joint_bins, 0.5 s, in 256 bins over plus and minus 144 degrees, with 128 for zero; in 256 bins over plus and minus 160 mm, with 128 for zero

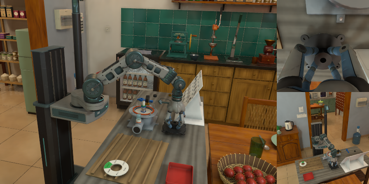R joints 36 -61 47 78 0 54 -26, 622 101 44, 0 0 -100, 63 77 0, 43, tips 0 -31 156, 32 0 157, 0 32 157, -31 0 157. Torso joints 581. Base. Camera 816 -1187 705, -30 89 -34, 94 33 3

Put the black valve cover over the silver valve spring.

128 128 126 128 128 130 128 46 128 128 128 128 128 128 128 128 128 128 128 128 128 128 128 128
